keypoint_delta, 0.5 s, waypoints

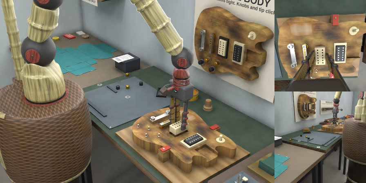R 151 771 1163, 0 100 0, 58 1 -82, 38. Base. Camera 1695, -1 47 88, 100 2 0

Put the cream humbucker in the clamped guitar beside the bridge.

R500512500505499492494499507
